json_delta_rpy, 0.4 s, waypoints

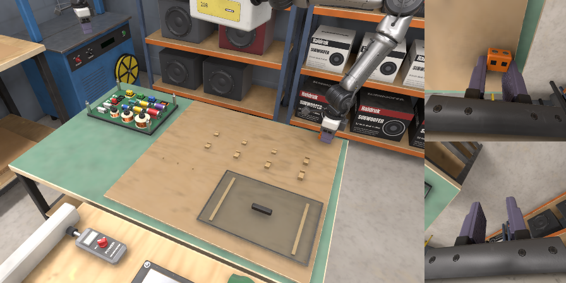R 310 -601 228, 0 1 -100, -38 -93 -1, 32. L 134 549 22, 0 0 -100, -100 -5 0, 25. Base. Camera 1074 714 744, -60 -45 -66, -60 80 0

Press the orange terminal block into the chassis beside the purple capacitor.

{"right": {"position": {"x": 13.6, "y": 38.0, "z": 0.1}, "rotation": {"roll": 0.0, "pitch": 0.0, "yaw": -5.8}, "grip": 0.43}, "left": {"position": {"x": 9.0, "y": -6.0, "z": 36.6}, "rotation": {"roll": -0.8, "pitch": 0.1, "yaw": -0.5}, "grip": 0.00}}
